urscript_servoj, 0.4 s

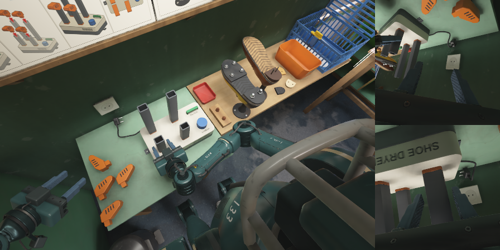R joints 55 -7 -88 104 -4 -107 85, 412 128 118, 85 7 -52, -7 100 1, 52. L joints 85 108 -80 113 131 -57 -50, 388 406 250, 55 -56 -62, 71 70 0, 52. Torso joints 369. Base. Camera 169 149 797, 37 -21 -90, -45 -89 2
servoj([0.9528, -0.1151, -1.5317, 1.8146, -0.0692, -1.8610, 1.4779]) # right
rq_move(135) # right
servoj([1.4880, 1.8813, -1.3938, 1.9702, 2.2824, -0.9909, -0.8773]) # left
rq_move(134) # left
set_torso([0.369])
set_base([0.000, 0.000, 0.0000])

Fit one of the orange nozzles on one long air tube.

servoj([0.9386, -0.1405, -1.5148, 1.8960, -0.0819, -1.9681, 1.4526]) # right
servoj([1.4251, 1.8438, -1.3546, 1.9721, 2.2257, -1.0174, -0.6426]) # left
rq_move(90) # left
set_base([0.000, 0.000, 0.0002])
